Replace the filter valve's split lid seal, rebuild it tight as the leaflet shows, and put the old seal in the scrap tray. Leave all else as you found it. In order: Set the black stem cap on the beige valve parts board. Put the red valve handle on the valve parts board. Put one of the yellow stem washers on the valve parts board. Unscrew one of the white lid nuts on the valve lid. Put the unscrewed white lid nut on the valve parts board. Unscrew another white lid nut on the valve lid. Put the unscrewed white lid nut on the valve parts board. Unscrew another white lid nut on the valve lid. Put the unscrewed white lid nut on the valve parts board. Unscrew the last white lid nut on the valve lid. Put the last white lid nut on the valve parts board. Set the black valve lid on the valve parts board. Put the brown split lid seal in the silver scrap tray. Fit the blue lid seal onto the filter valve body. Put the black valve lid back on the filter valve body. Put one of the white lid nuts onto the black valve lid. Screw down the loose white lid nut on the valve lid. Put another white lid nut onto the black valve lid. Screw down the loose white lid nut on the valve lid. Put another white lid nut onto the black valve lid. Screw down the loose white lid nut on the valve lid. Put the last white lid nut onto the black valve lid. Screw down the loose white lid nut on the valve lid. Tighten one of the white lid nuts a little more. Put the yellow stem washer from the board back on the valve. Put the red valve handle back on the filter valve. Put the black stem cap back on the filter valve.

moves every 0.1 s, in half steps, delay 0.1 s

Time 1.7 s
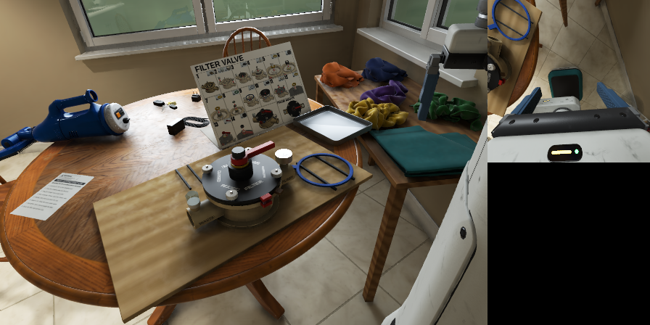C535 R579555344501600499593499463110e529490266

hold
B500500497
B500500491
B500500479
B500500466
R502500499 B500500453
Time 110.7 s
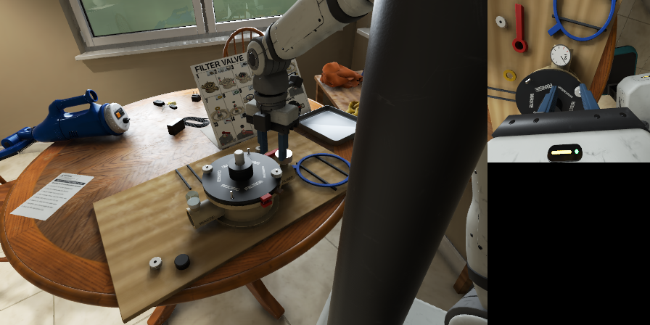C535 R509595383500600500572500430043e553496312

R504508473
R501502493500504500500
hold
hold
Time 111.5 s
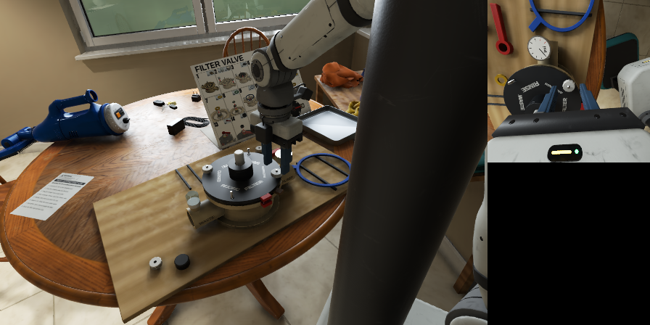C535 R509599380500600500567500426043e552495312

R502520499
R500516500
R500508500
R500502500
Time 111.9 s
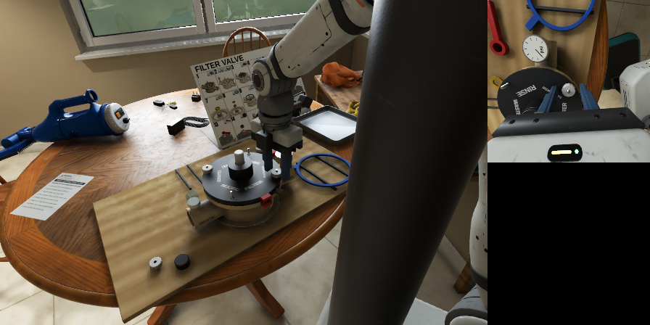C535 R509603380500600500567500426043e552496313

hold
R500500500500500500470
hold
hold
hold
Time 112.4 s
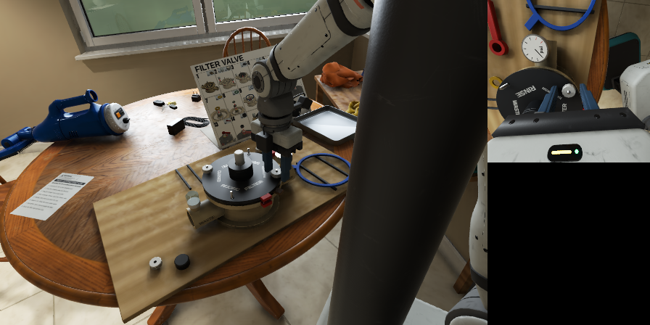C535 R509603380500600500567500426029e552496313

hold
hold
hold
hold
R500498500500456500500
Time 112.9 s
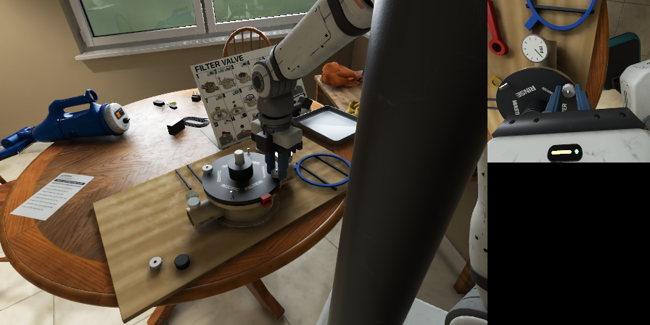C535 R509603380500600500570500429025e552496313

R500498500500412500500
R500498500500396500500
R500498500500396500500
R500498500502396499500
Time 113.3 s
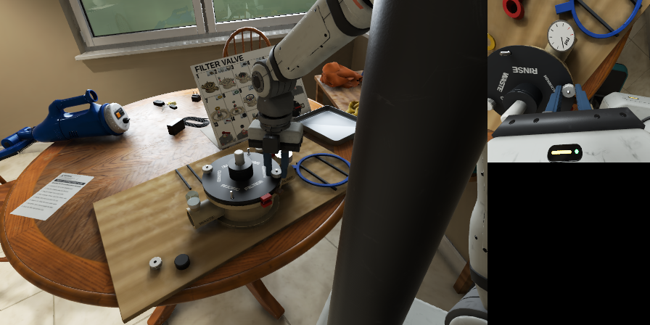C535 R509603380500600500599500488025e551496313

R500498500502396499500
R501498502500396500500
R503498501500396500500
R503498501501396502500
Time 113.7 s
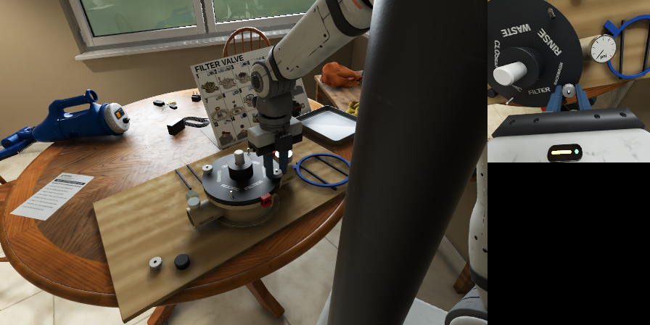C535 R509603380500600500572500569025e551496313

R503498501501396502500
R503498501502396499500
R503498501502396499500
R503498501502396499500
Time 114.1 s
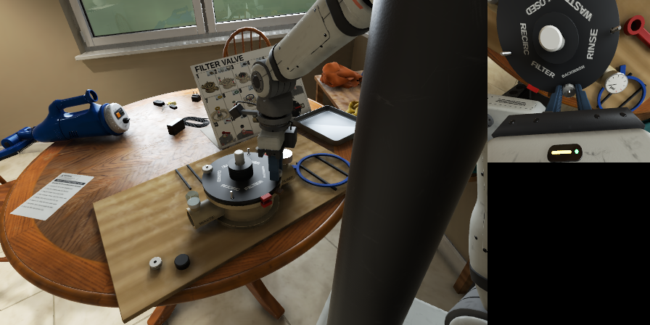C535 R509603380500600500512500599025e551496313

R503498501502396499500
R504498503503396501500
R502498504503396501500
R502498504503396501500
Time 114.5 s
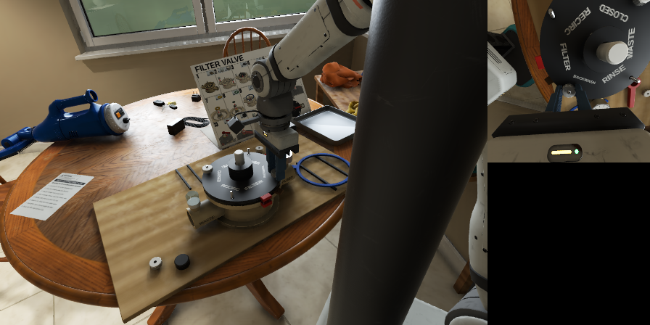C535 R509603380500600499431500572025e551496313

R502498504503396501500
R502498504503396501500
R502498504503396501500
R502498504504396503500
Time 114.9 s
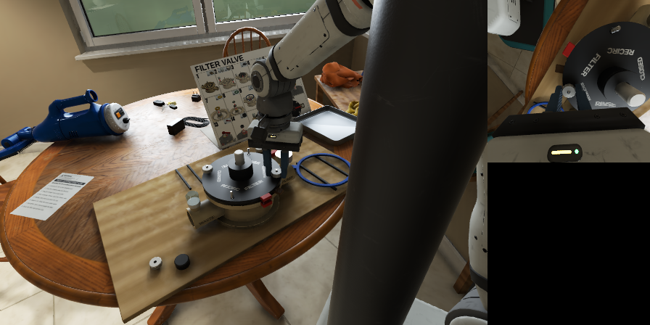C535 R509602379501600499400501502025e551496313

R502498504504404503515
R502498504503440501509
R500498504501478502500
hold
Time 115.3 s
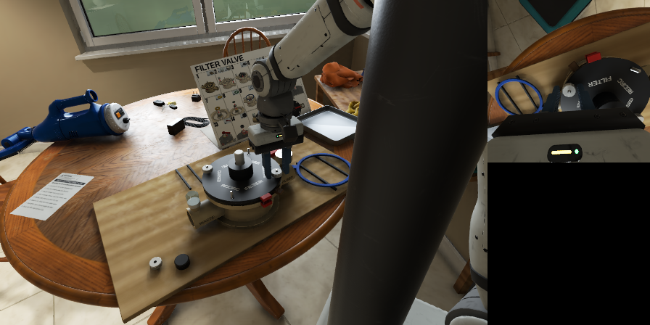C535 R509602380500600500406500466034e552496313

hold
hold
R501500497500548500500
R499500498500594500500
R500500500500608500500
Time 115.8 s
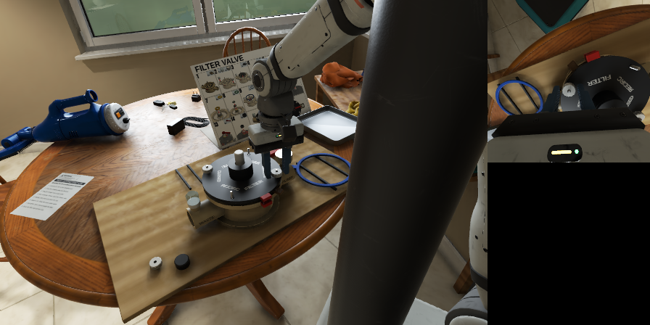C535 R509602380500600500401500490034e552496313

R500500500500610500500
R500500500499610498500
R500500500497610499500
R500500500498610501500
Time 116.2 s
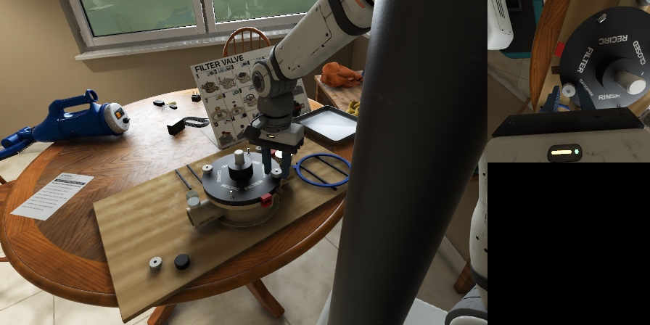C535 R509602380500600500425500566034e551496313

R500498500500610500500
R500498500500610500500
R500500500500610500500
R502500499500612500500
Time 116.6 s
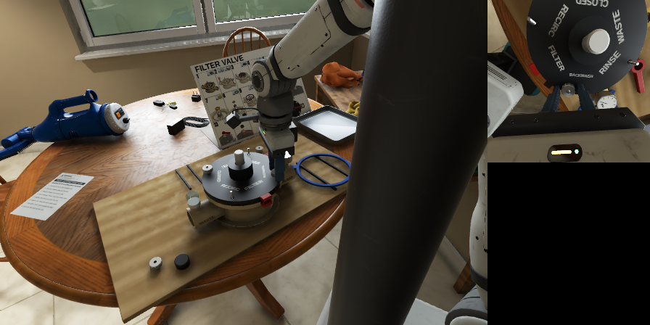C535 R509602380500600501509499600034e552496313

R500500500498610501500
R500500500498610501500
R500500500497610499500
R500500500499610498500
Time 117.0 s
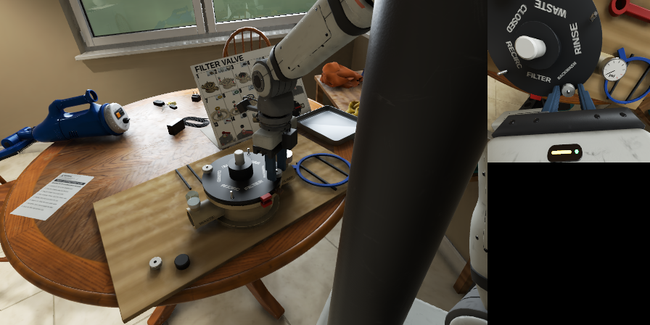C535 R509602380500600500573500568034e552496313

R500500500500610500500
R500500500500610500500
R500498500498610501500
R500500500498610501500
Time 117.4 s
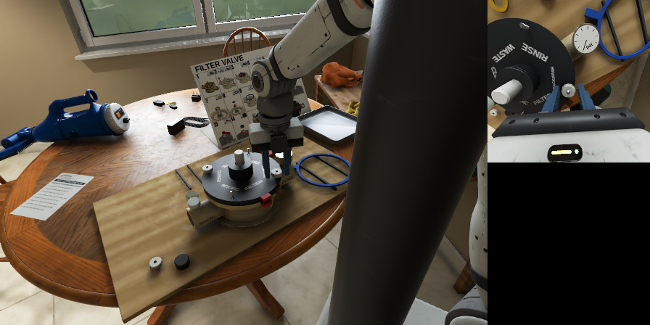C535 R509602380500600500598500481034e551496313

R500500500500612500500
R500500500500612500500
R500500500500610500500
R500498500500610500500
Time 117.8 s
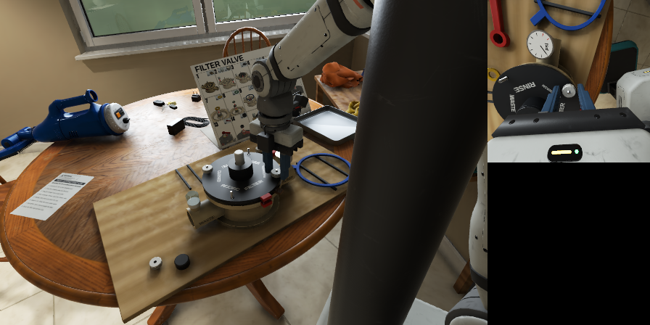C535 R509602380500600500560500420034e551496313

R500498500500610500500
R500500500498610501500
R500500500498610501500
R500500500500610500500
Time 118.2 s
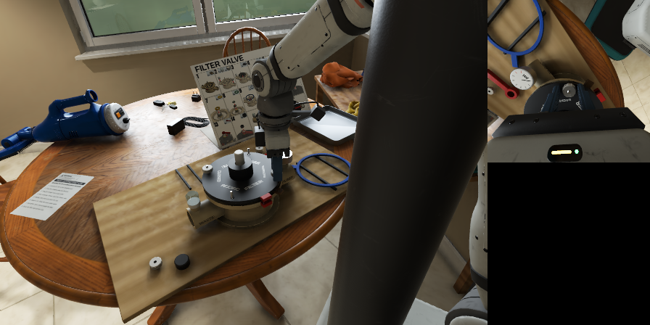C535 R509602380500600500481499402034e552496313

R500500500499602498500
R500500500500564500500
R500500500500522500500
R502498499500504500500
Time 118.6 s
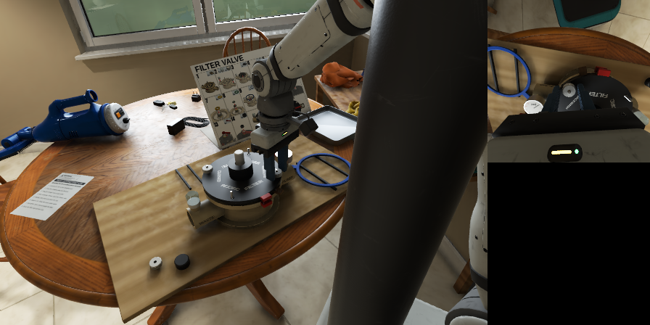C535 R509602380500600500429500429034e552496313

R500500500500500500479
hold
hold
hold
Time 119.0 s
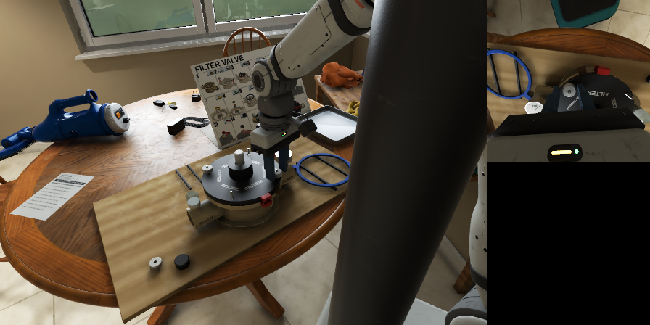C535 R509602380500600500429500430028e552496313

hold
hold
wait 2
R501498502500454500500
R501498502500408500500
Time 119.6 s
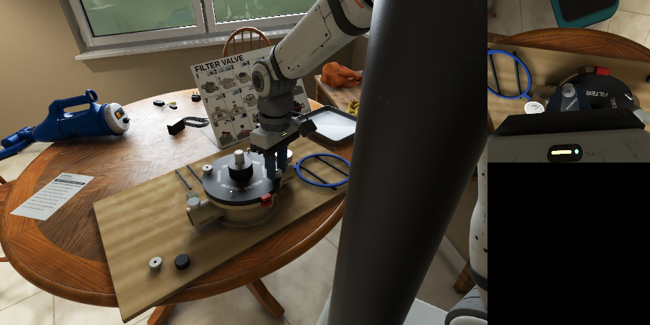C535 R509602380500600500432500427025e552496313

R501498502502390499500
R501498502502388499500
R501498502503388501500
R501498502503388501500
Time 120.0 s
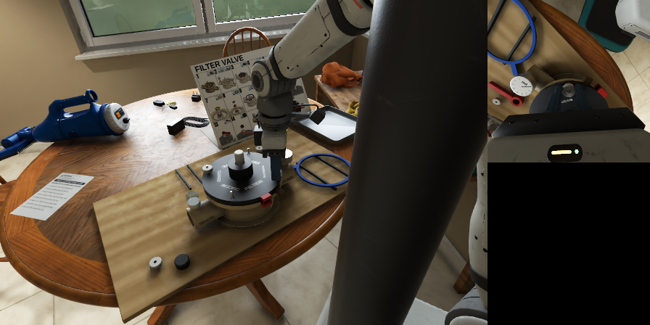C535 R509602380500600499507499400025e551496313

R501498502503388501500
R501498502503388501500
R501498502503390501500
R501498502503390501500
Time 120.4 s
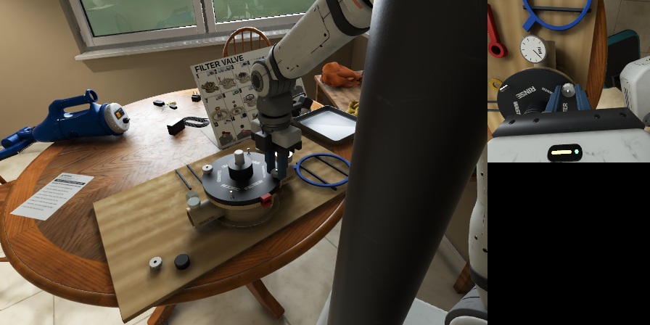C535 R509602380500600499579499439025e551496313

R501498502501388502500
R501498502501388502500
R501498502501390502500
R501498502501390502500
